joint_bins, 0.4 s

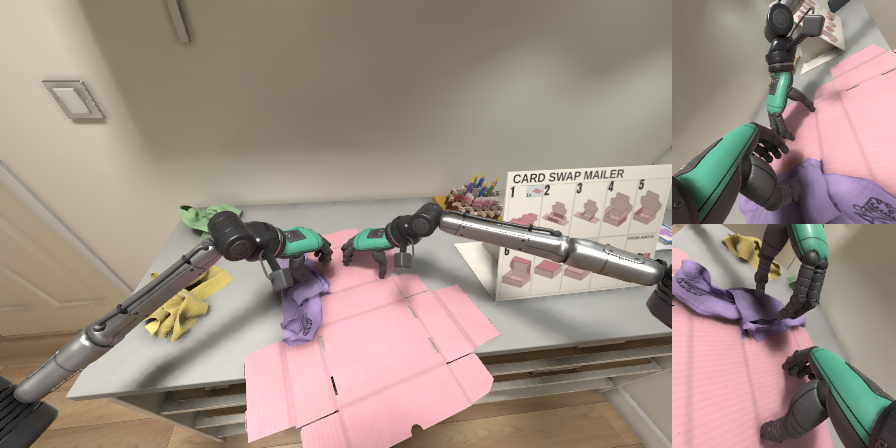R joints 78 55 -88 101 85 -42 -16, 509 -125 16, 1 0 -100, 52 86 1, 80, tips 17 -3 124, 21 93 125, 5 91 124, -12 94 122, -27 95 107. L joints 44 35 -47 115 50 -65 2, 471 5 74, 10 -11 -99, -57 81 -15, 45, tips 15 -17 124, 21 -77 125, 4 -77 125, -13 -78 122, -27 -79 109. Torso joints 230. Base. Head -6 33. Camera 146 -8 489, 75 -9 -66, -10 -99 1

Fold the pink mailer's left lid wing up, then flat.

128 128 128 128 128 128 128 203 128 128 128 128 128 128 128 128 128 128 128 128 128 128 128 135 116 115 114 138 121 107 139 128 128 128 128 128 128 128 128 128 128 128 128 127 127 128 128 128 128 128 128 128
